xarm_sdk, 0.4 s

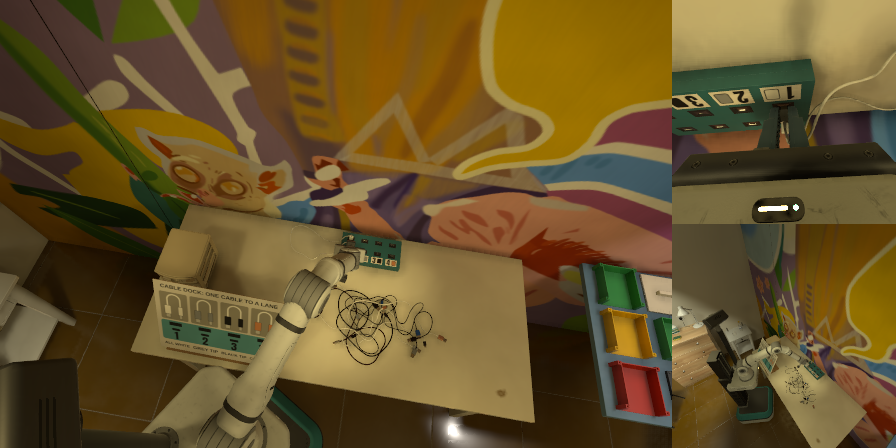R 778 143 797, 49 28 -83, -49 87 0, 10. Base. Camera 173 -166 2194, 41 26 -87, 62 -78 6
arm.set_servo_cartesian([778.0, 142.8, 796.6, 179.8, 34.1, -150.7])
arm.set_gripper_position(75)
base.move(0.0, 0.0, 0.0)

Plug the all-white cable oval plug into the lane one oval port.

arm.set_servo_cartesian([778.0, 142.3, 787.3, 179.8, 33.8, -150.8])
arm.set_gripper_position(2)
base.move(0.1, 0.0, 0.0)
